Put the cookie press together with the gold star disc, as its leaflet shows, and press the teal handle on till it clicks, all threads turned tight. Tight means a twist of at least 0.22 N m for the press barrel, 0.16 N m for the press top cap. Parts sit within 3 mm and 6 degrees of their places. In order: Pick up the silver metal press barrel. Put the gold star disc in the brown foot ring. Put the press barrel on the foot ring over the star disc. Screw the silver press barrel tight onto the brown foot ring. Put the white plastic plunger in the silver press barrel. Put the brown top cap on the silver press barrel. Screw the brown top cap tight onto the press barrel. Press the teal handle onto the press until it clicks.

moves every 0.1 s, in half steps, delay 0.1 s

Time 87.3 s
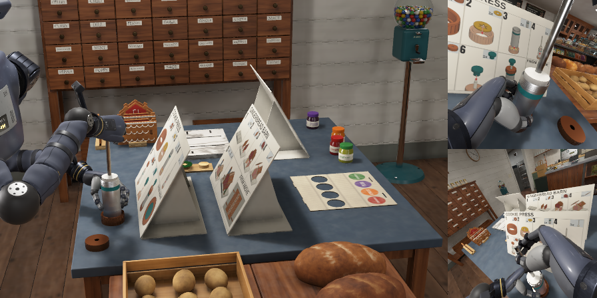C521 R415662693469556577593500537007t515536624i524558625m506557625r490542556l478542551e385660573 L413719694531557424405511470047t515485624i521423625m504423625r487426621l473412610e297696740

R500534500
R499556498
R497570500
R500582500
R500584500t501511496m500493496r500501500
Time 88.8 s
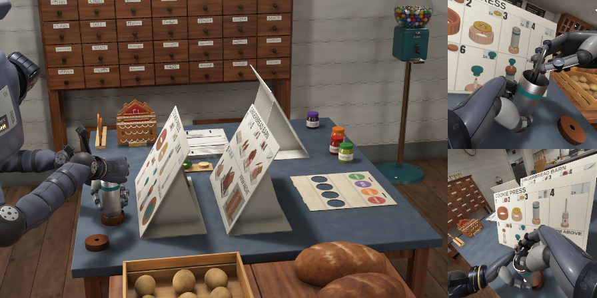C521 R415692693470556577593500536008t515535624i524558625m506557625r490543556l478542551e375674573 L413719694531557424405511470047t515485624i521423625m504423625r487426621l473412610e297697740

Rt500497500i500503500m500503500
Rt500497500i500504500m499504500
R500498497t500493500i500508500m500508500r500499502l500499501
R505490486500498500500t500486500i500515500m500516500r500500504l501497503
R509482470497496500500t500479500i500522500m501521500r500498506l500499504
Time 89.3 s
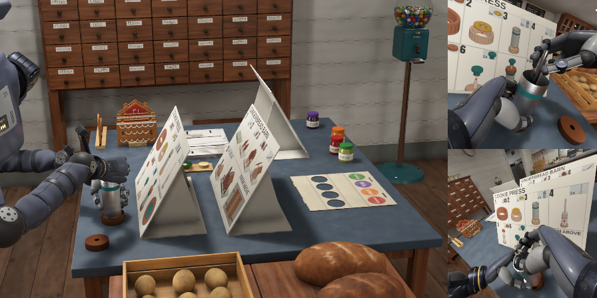C521 R415692693471556577593500536020t515529624i524564625m506564625r490542557l478541551e375674573 L413719694531557424405511470047t515485624i521423625m504423625r487426621l473412610e297697740

R510482451481488492500t500474500i500526500m500526500r500499503l500499503
R505494438465478484500t500477500i500522500m500522500r500500502l500501504
R492522425452468474500r500498503l501499504
R479550418443464466500l501499504
R471570416441462460500m500502500r500499503
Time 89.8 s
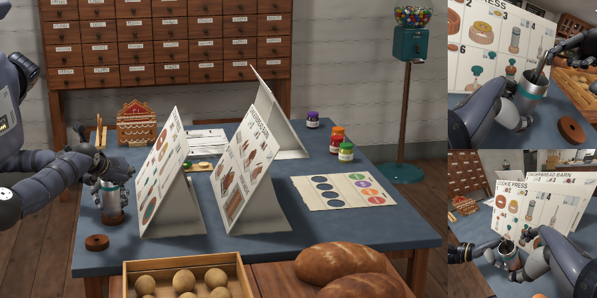C521 R415694676469579553585499552082t515498625i524596625m506595625r490540563l479539558e377660565 L413719694531557424405511470047t515485624i521423625m504423625r487426621l473412610e297697740

R467580422444464457500r500500502e486476478
R470584435451466460500
R475578451461470462500
R481560472472478471500
R489542486481486479500
